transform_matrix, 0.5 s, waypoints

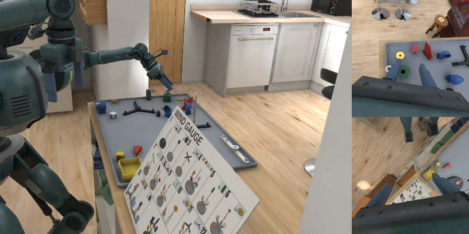R 377 -176 1140, 0 0 -100, 0 100 0, 110. L 432 560 919, 65 19 -74, 28 -96 0, 48. Base. Camera 863 -897 1450, -24 88 -41, 96 28 4
right matrix: -1.000 0.000 0.001 0.377 0.000 1.000 0.001 -0.176 -0.001 0.001 -1.000 1.140; gripper: 0.110
left matrix: 0.711 0.275 0.647 0.432 0.203 -0.961 0.186 0.560 0.674 -0.001 -0.739 0.919; gripper: 0.048
base: 0.000 0.000 0.000

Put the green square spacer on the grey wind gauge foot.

left matrix: 0.709 -0.293 0.642 0.432 -0.216 -0.956 -0.197 0.562 0.672 0.001 -0.741 0.916
